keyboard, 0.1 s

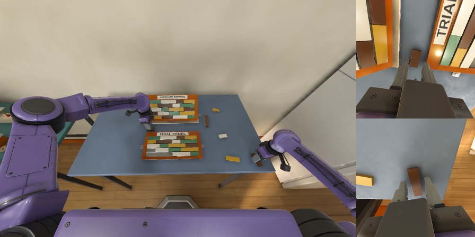R 437 641 229, 0 100 0, 97 0 23, 40. L -184 616 433, 0 100 0, -3 0 -100, 31. Base. Head 0 52. Camera 666, 0 78 62, 100 0 0

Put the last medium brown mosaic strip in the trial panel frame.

R> f2
